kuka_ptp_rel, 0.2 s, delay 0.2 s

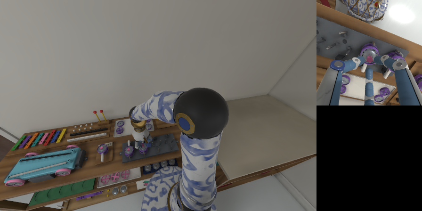R joints -8 9 20 126 -4 46 -51, 365 152 888, -1 0 -100, 17 99 0, 25, tips 0 -20 147, 18 10 146, -18 10 146. Torso joints 452. Base. Camera 22 132 1484, 73 -17 -66, -22 -98 0

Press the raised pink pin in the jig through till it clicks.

GRIP(8.3)
SET_thumb({thumb_x 0.0, thumb_y 4.3, thumb_z 0.5})
SET_index({index_x -3.3, index_y -2.4, index_z 0.5})
SET_middle({middle_x 3.3, middle_y -2.3, middle_z 0.5})
